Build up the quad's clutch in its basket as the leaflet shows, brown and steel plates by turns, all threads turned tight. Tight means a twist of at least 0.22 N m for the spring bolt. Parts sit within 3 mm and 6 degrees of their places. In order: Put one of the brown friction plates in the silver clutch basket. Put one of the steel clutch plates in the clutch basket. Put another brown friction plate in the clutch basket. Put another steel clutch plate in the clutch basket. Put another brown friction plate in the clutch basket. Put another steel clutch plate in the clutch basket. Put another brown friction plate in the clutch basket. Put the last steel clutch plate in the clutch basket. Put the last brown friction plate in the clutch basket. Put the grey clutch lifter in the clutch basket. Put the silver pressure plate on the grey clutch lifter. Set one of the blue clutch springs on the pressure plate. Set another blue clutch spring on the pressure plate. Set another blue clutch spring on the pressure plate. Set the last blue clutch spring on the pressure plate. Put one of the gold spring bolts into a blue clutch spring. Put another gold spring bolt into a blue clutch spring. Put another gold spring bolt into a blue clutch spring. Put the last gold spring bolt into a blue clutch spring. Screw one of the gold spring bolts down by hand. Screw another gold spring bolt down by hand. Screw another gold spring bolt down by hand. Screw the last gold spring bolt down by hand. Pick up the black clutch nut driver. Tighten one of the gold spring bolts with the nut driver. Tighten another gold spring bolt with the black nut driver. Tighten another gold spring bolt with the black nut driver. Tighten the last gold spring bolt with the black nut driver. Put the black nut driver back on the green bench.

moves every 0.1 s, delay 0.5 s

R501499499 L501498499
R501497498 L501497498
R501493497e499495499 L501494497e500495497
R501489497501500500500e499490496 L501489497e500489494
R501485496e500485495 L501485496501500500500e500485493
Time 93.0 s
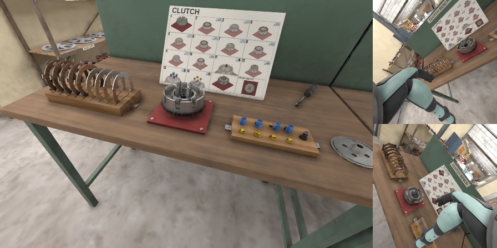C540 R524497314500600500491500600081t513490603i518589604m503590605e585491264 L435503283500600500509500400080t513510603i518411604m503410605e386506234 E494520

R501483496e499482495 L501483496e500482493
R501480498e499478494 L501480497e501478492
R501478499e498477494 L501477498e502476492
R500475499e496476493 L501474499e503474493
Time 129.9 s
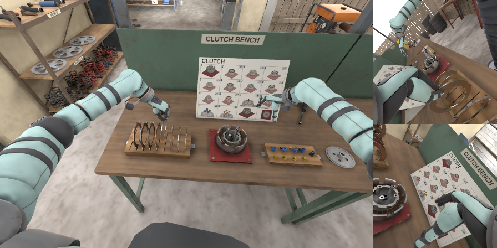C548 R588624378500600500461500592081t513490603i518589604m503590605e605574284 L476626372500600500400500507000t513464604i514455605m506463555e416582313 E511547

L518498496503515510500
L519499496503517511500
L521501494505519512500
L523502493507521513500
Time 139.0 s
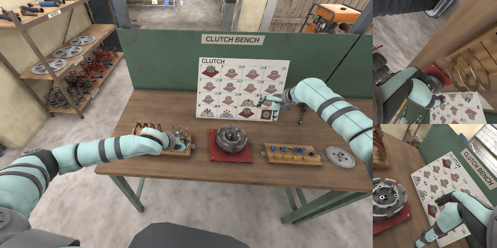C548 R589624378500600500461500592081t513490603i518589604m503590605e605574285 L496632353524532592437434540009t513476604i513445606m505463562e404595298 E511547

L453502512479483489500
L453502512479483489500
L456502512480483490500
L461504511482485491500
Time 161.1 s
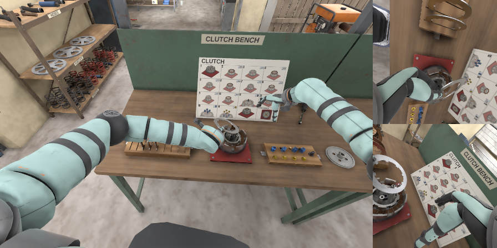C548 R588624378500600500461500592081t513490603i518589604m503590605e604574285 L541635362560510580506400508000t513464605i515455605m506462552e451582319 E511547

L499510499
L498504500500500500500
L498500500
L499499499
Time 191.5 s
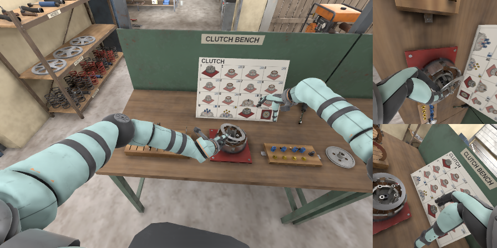C548 R588624378500600500461500592081t513490603i518589604m503590605e604574285 L546646361576495565497400497000t513466604i514456605m506462553e455583318 E511547

L497498499
hold
hold
hold
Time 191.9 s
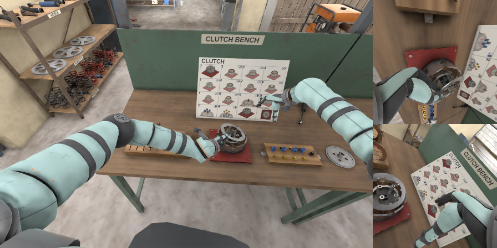C548 R588624378500600500461500592081t513490603i518589604m503590605e604574285 L546646361576495565497400497000t513466604i514456605m506462553e455583318 E511547

hold
hold
hold
L500502499503500496500
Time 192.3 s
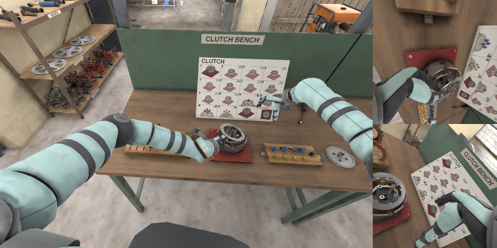C548 R588624378500600500461500592081t513490603i518589604m503590605e604574285 L546646361576495565497400497000t513466604i514456605m506462553e454583318 E511547

L500506499504501493500
L499507499504501493500
L498508499504501494500
L498508499503500496500
L499507498502500498500
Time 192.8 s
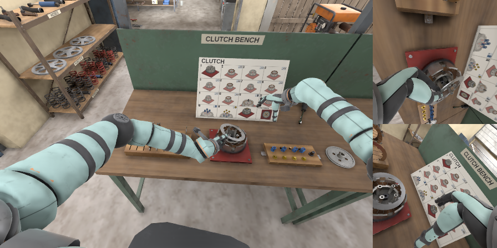C548 R588624378500600500461500592081t513490603i518589604m503590605e604574285 L546646361576495565497400497000t513466604i514456605m506462553e454583318 E511547

L499507498
L499506499
L499506499
L499506499
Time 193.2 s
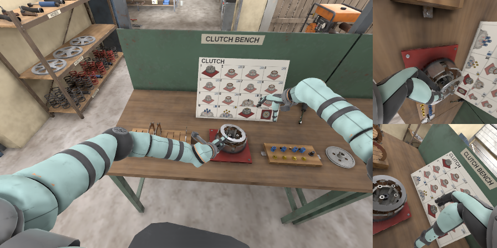C548 R588624378500600500461500592081t513490603i518589604m503590605e604574285 L546649361576485563487401491000t514466604i514456605m506462553e452593313 E511547

L499503499
hold
hold
hold
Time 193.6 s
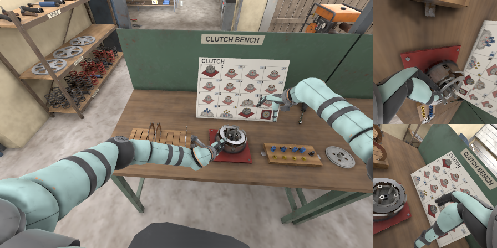C548 R588624378500600500461500592081t513490603i518589604m503590605e604574285 L546653361576482563486402490000t514466604i514456605m506462553e453598310 E511547

L499496499
L499493499i501506498
hold
L499497499
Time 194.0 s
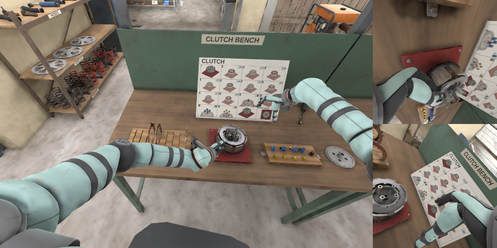C548 R589624379500600500461500592081t513490603i518589604m503590605e605574285 L546655361576482563486402490000t514467604i514458605m506462553e454599309 E511547

L499501498501501499500
L499504498
L499502499500500500500
L499501499
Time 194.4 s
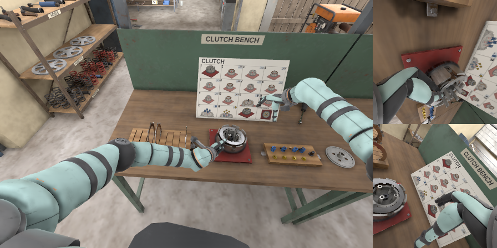C548 R588624378500600500461500592081t513490603i518589604m503590605e604574285 L546654361576483563486402490000t514467604i514457605m506462553e454598309 E511547

hold
hold
L499499500t501491497i501504498
Lt500497499i500501499
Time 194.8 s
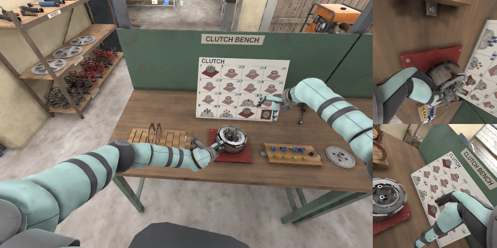C548 R588624378500600500461500592081t513490603i518589604m503590605e604574285 L546655361576482562485402489000t514467604i514457605m506462553e454600308 E511547

L499498500t500501500i500499500
L499498499i500498501
L498498499t500501500i499497501
L497497498t500501499i499496500
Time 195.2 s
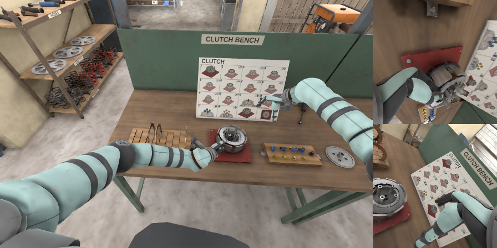C548 R589624379500600500461500592081t513490603i518589604m503590605e604574285 L546655361576482563486402490000t514468604i514458605m506462553e454600308 E511547

L495497496t500504500i499492500m500500502
L493497493t500505500i499490500
L491497491t500503500i499489500m500501506
L489495490t499500500i499490500m500503505
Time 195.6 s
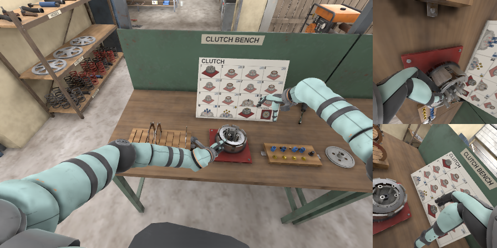C548 R588624379500600500461500592081t513490603i518589604m503590605e604574285 L546655361576482563486402490000t514470605i514458605m506462553e454599309 E511547

L486487490498499499500i499494500m500501506
L482479489495497497500t500502500i499493500m500500504
L477477490491492495500t500503500i500499501
L473478492486488492500i500502501
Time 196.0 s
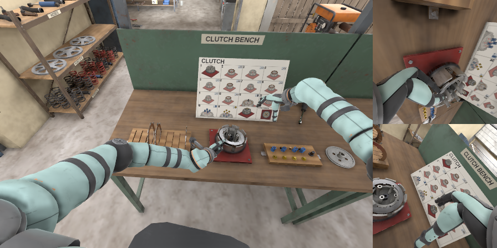C548 R588624378500600500461500592081t513490603i518589604m503590605e604574285 L544655360576482563486402490003t513473605i514453604m506462554e451599309 E511547

L471480494481486490500m500500501e471489503
L469481495479484489500e472489502
L468481496478482488500
L469481497478482488500
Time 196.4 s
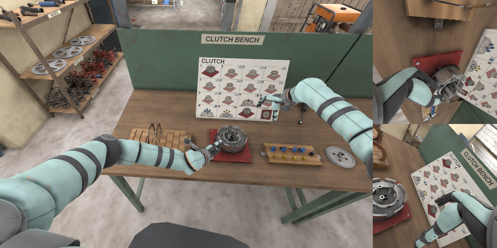C548 R588624378500600500461500592081t513490603i518589604m503590605e604574285 L538650355574483565484402493008t513474605i513443605m506464560e442596311 E511547

L469481497478483488500
L468481497478483488500
L468481497478482488500
L468481498478482489500
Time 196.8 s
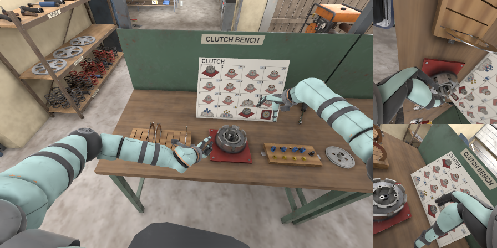C548 R588624378500600500461500592081t513490603i518589604m503590605e605574285 L525642353557495582470406514010t513476604i513444606m506464562e429592313 E511547

L467484501478483489500
L465488504478483488500
L464494507478482488500
L463498509477482488500
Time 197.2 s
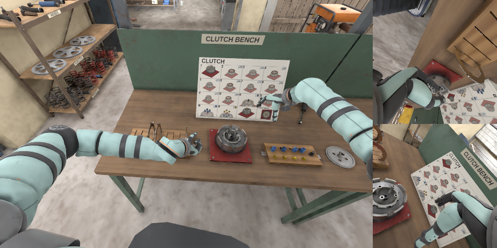C548 R588624378500600500461500592081t513490603i518589604m503590605e605574285 L511635352534517592448421534010t513476604i513445606m506464562e416587311 E511547

L462500511478483489500
L461501511478483489500
L461502511478483489500
L461501512478483489500
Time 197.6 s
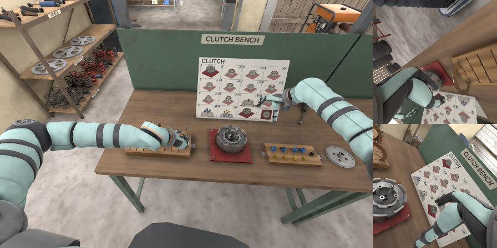C548 R589624378500600500461500592081t513490603i518589604m503590605e605574285 L495630353515544589427445540010t513476604i513445606m506464562e404579308 E511547

L463502512479484490500
L467505511481485491500
L476510510486489492500
L486513509491493495500
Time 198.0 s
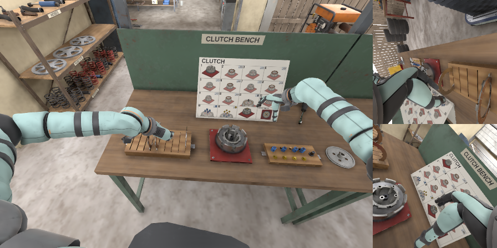C548 R589624378500600500461500592081t513490603i518589604m503590605e605574285 L478631357503571571409472532010t513476604i513445606m506464562e395569304 E511547

L494510505496497498500
L499504501
L501501499
L501500499
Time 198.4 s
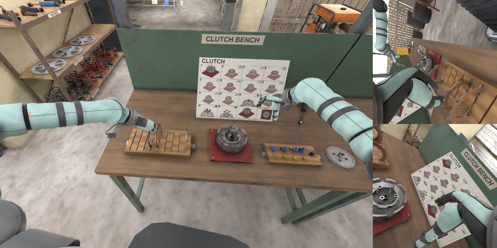C548 R589624378500600500461500592081t513490603i518589604m503590605e605574285 L462634362501589546401495513010t513477604i513445606m506464562e390563301 E511547

hold
hold
hold
hold
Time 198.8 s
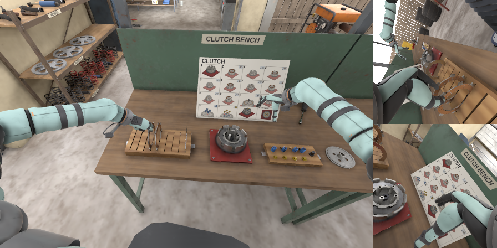C548 R589624378500600500461500592081t513490603i518589604m503590605e605574285 L458638365503592538400500508010t513477604i513445606m506464562e391567301 E511547

hold
L502498498
hold
L501499498
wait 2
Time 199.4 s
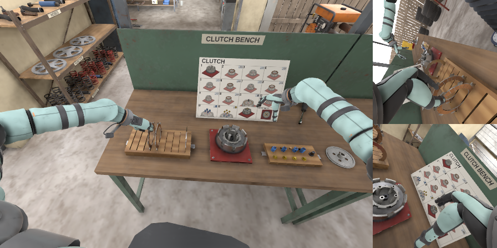C548 R589624378500600500461500592081t513490603i518589604m503590605e605574285 L458639365503592539400500508010t513477604i513445606m506464562e391567301 E511547

L500502502
L500506505
L500507506
L500506505
L501506503
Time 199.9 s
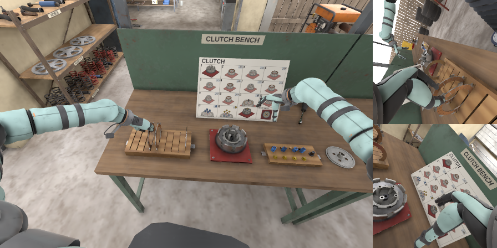C548 R589624378500600500461500592081t513490603i518589604m503590605e605574285 L458639365503592539400500508010t513477604i513445606m506464562e391567301 E511547

L501505502
L500502500
Lt500497500i500504500
Lt500495500i501506500
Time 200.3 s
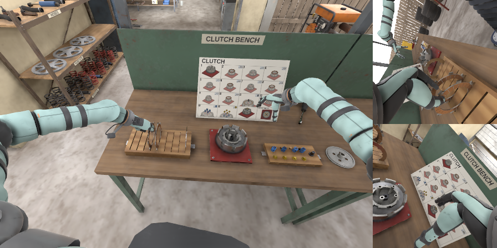C548 R589624378500600500461500592081t513490603i518589604m503590605e605574285 L458642367503592538400500508010t513477604i513445606m506464562e393570302 E511547

Li501506500
Lt500495500i501506500
Lt500496500i501506500
Lt500496500i501506500
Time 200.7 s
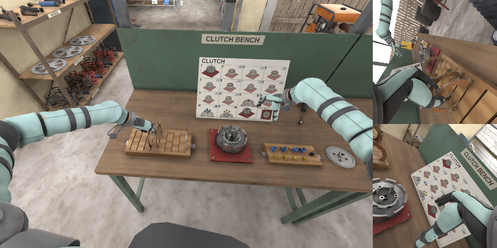C548 R589624378500600500461500592081t513490603i518589604m503590605e605574285 L458644368503592539400500508010t513477604i513445606m506464562e394572302 E511547

Lt500495500i501506499
Lt500495500i500504499
Lt500498499i500504499
Lt501494497i501507497m500500499
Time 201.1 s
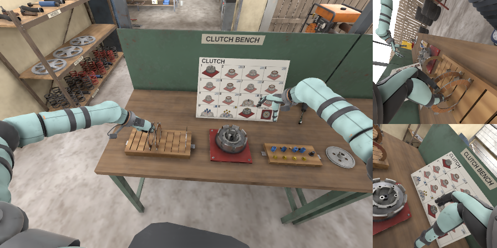C548 R589624378500600500461500592081t513490603i518589604m503590605e605574285 L458644368503592539400500508002t513472605i514451606m506464562e394572302 E511547

Lt501491496i502512495m500500497
Lt501489496i502512495
L501498499499500500500m500500497
L501492503494500501500i502510496m500500497
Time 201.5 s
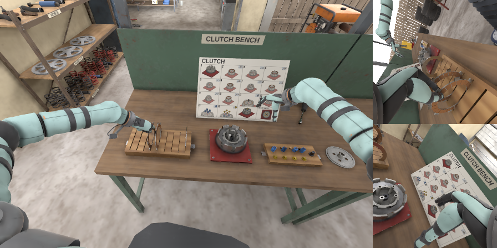C548 R589624378500600500461500592081t513490603i518589604m503590605e605574285 L458644368503592539400500508000t513468605i514456606m506464562e394572302 E511547

L501486507488500501500
L501482509485499501500m500500497
L501479510484500501500
L501475509484500501500
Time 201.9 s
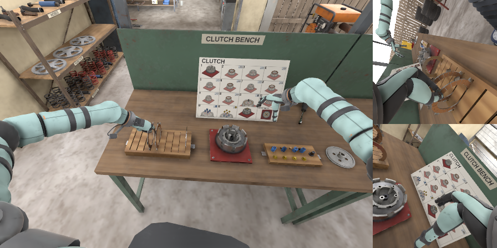C548 R589624378500600500461500592081t513490603i518589604m503590605e605574285 L458644368503592539400500508000t513468604i514457605m506464560e394572302 E511547

L502471508485500501500m500500498
L501463505489500501500e515481514
L500455502494500501500e506475509
L500451500m500499499
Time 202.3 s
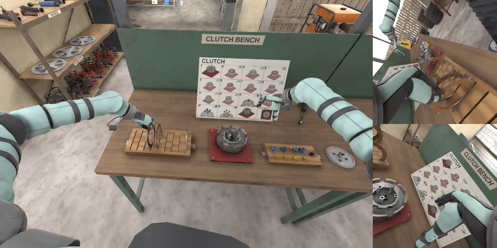C548 R589624378500600500461500592081t513490603i518589604m503590605e605574285 L458640371502597524400500507000t513468604i516457605m506464557e398570307 E511547

L502451498500501501500
L506459497500504503500
L510471497501508505500t503490497m500499499
L516484497501511507500
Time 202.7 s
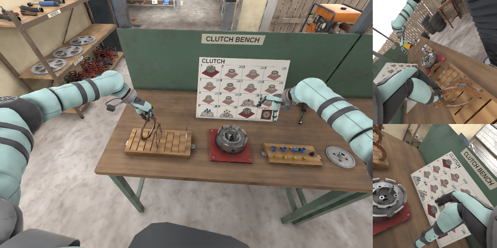C548 R588624378500600500461500592081t513490603i518589604m503590605e605574284 L459628374501600502400501507000t512467604i516457605m506464554e406564313 E511547

L520494497502514509500
L523499496503516510500
L525501494504518511500
L528502493505520512500e533495513
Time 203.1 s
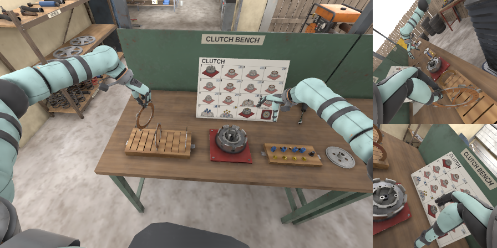C548 R589624378500600500461500592081t513490603i518589604m503590605e605574285 L460608374498600501401498510000t512467604i516457605m506463553e405554314 E511547

L531502492507522513500t504490496e535494512
L533503491509524513500e535496510
L533505491510525513500e536498509
L533507491511525512500
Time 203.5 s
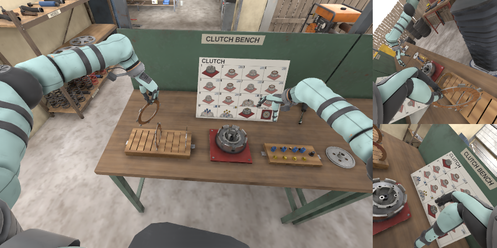C548 R589624378500600500461500592081t513490603i518589604m503590605e605574284 L467604373486599506406485530000t512467604i516457605m506462552e414551319 E511547

L532508491512525510500
L531508491514525509500
L531510491515525508500
L531511491515525506500
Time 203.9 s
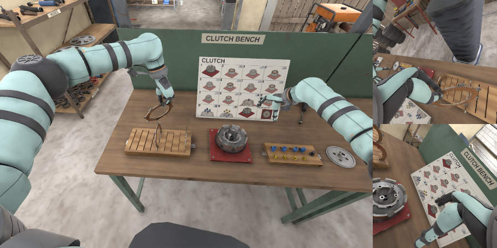C548 R588623378500600500461500592081t513490603i518589604m503590605e605574284 L480606371472593523426464556000t513467604i516457605m506462552e427548324 E511547

L530512492516525505500
L530513492516525503500
L530514492516525502500
L528516493517525500500
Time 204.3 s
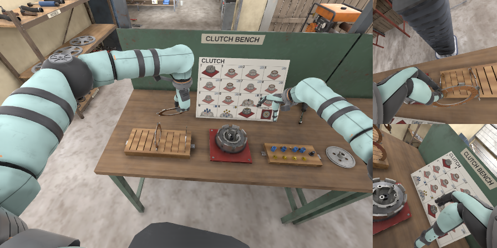C548 R588623378500600500461500592081t513490603i518589604m503590605e605574284 L494610368471581551459442570000t513467604i516457605m506462552e439548325 E511547

L528517493517525498500
L528518493516525497500
L527519494516525495500
L526520495515524494500e501521496
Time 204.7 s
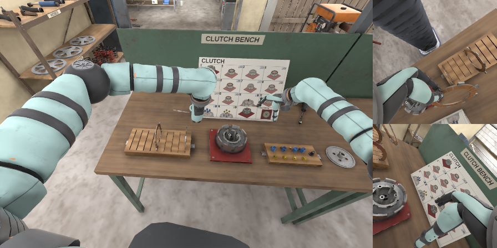C548 R588623378500600500461500592081t513490603i518589604m503590605e605574285 L509615366490564576491423563000t513467604i516457605m506462552e447553326 E511547

L524519496514522493500e500521495
L521518496512520493500e498523494
L518516497510518493500t504489496
L516515497508516493500
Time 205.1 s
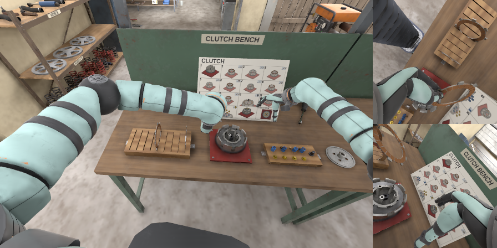C548 R588623378500600500461500592081t513490603i518589604m503590605e604574285 L524623364523543587510410542000t514467604i516457605m506462552e450561325 E511547

L514515498507514494500
L510516499506511495500
L506517499504508496500
L502518500
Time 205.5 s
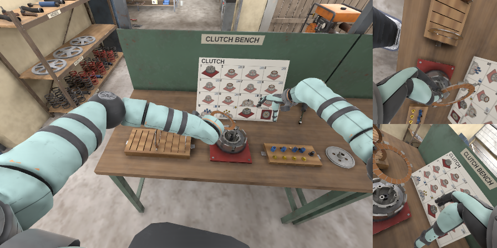C548 R588624378500600500461500592081t513490603i518589604m503590605e604574285 L537631362555521581511402518000t514467604i516457605m506462552e451571323 E511547

L499517500500501499500
L498511499
L498504499500500500500
L498501499
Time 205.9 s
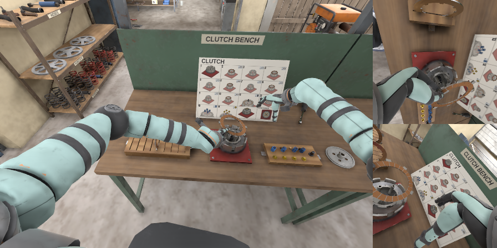C548 R588624378500600500461500592081t513490603i518589604m503590605e604574285 L545638361573507568505400505000t514468604i516457605m506462552e452579320 E511547

hold
hold
hold
hold
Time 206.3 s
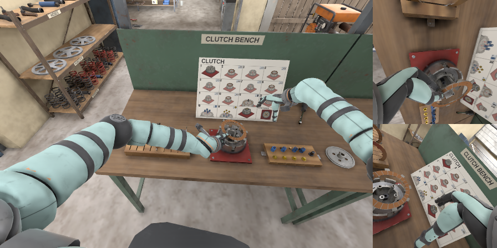C548 R588624378500600500461500592081t513490603i518589604m503590605e604574285 L546645361575505565504400503000t514468604i516457605m506462552e453584318 E511547

hold
hold
L498498500
hold
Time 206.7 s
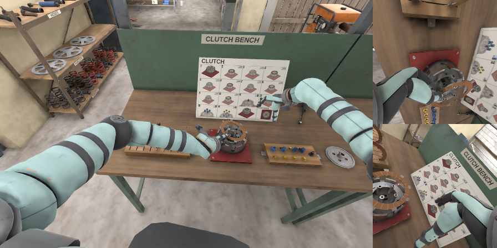C548 R588624378500600500461500592081t513490603i518589604m503590605e604574285 L546646361576505565504400504000t515468604i516457605m506462552e453585317 E511547

L498498499
hold
hold
hold
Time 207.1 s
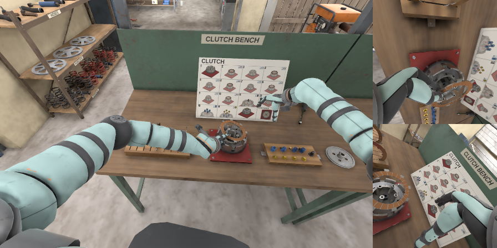C548 R588624378500600500461500592081t513490603i518589604m503590605e604574285 L546646361575505565504400504000t515468604i516457605m506462552e453585317 E511547

hold
hold
L499504499498501499500
L499510498496502497500
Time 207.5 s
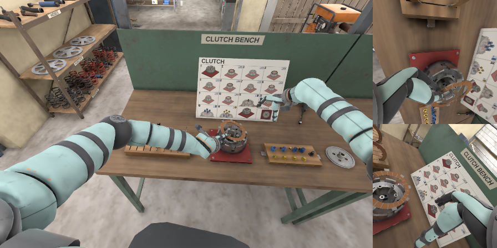C548 R588624378500600500461500592081t513490603i518589604m503590605e604574285 L545646361575505565504400504000t515468604i516457605m506462552e453585318 E511547

L499510498496502497500
L499509498497502498500
L499508498
L498508499499500500500
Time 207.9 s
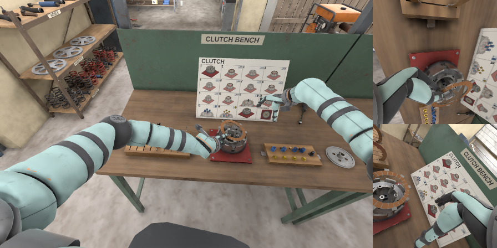C548 R588624378500600500461500592081t513490603i518589604m503590605e604574285 L545646361575505565504400504000t515468604i516457605m506462552e453585318 E511547

L499508499
L499506499
L499503499
hold
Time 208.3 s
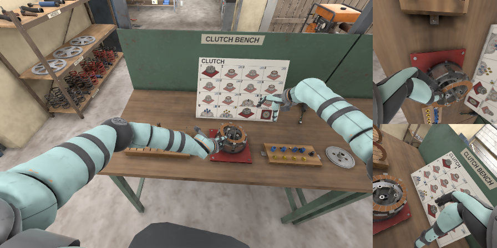C548 R588624378500600500461500592081t513490603i518589604m503590605e604574285 L546651361578506563500400509000t515468604i516457605m506462552e453586316 E511547

hold
hold
Lt502494498i500505498
L499497499t499500500i500501500
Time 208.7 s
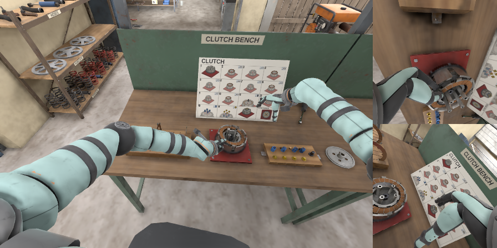C548 R588624378500600500461500592081t513490603i518589604m503590605e604574285 L546655361578507563500401510000t515468604i516457605m506462552e455589315 E511547

Lt500501500i500499500
L499497499t500502500i500499500
L498497498t501502500i500498500
L496497497t501503500i500497500
L495497495t500504500i499493500m500501504
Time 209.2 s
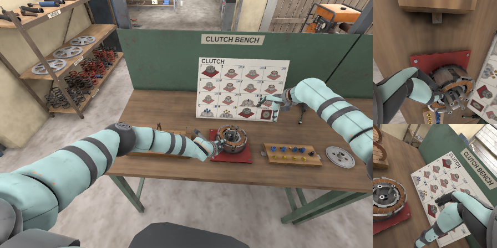C548 R588624378500600500461500592081t513490603i518589604m503590605e604574285 L546655361578507563500401510000t515468604i516457606m506462552e455589315 E511547

L493497494t499502500i498494500m500502506
L491497493t498501500m500501507
L489495490i498499499m500500505
L487487489498499499500m500500504
